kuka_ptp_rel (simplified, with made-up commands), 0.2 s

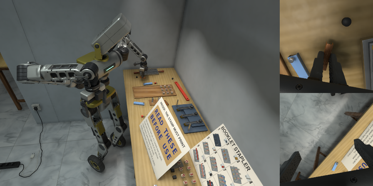R joints 3 124 20 111 130 -96 29, 316 -340 421, 0 0 -100, 0 100 0, 110. L joints 77 134 -121 117 79 -50 -1, 65 526 50, 0 0 -100, -26 97 0, 13. Torso joints 459. Base. Camera 810 -747 1009, -40 67 -63, 84 54 4

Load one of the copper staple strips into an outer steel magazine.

R: PTP_REL {A1 -0.02, A2 -0.23, A3 -0.20, A4 0.43, A5 -0.28, A6 0.32, A7 0.20}
L: PTP_REL {A1 -0.76, A2 2.73, A3 5.69, A4 2.98, A5 2.10, A6 -4.83, A7 0.10}
L: GRIP(8.8)
SET_torso({t1 2.8})
